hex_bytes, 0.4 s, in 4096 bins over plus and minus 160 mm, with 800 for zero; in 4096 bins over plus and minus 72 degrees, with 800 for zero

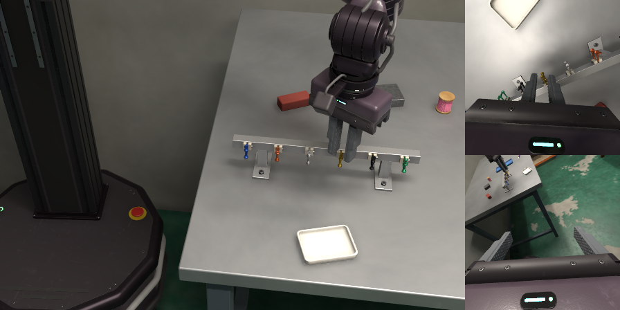R -541 576 686, 85 52 -12, -30 28 -91, 110. L 170 674 753, 0 100 0, -77 0 64, 19. Camera 754, 0 67 74, 100 0 0

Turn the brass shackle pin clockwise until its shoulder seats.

8008008008008008000007FC7F88157FC801808E77
